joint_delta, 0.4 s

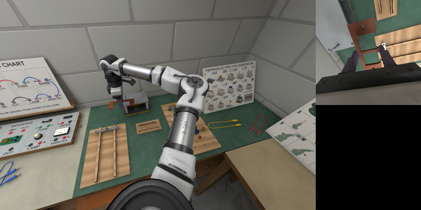R joints 35 102 -87 94 -77 92 -36, 759 118 150, 0 1 -100, -100 -9 0, 55. Torso joints 659. Base. Camera 252 -12 589, 72 -11 -69, -15 -99 0

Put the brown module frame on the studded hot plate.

R464505493306491536330491
